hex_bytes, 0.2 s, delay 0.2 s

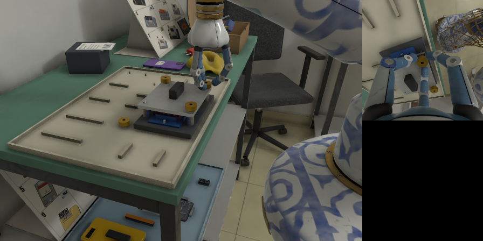R 60 274 654, 0 100 0, 37 0 -93, 27, tips 0 -21 146, 20 4 145, -16 15 145. Base. Camera 1208, 0 51 86, 100 1 0

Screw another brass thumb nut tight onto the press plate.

8008017F6801800701C2F8007F28097F9811801800800800800800800
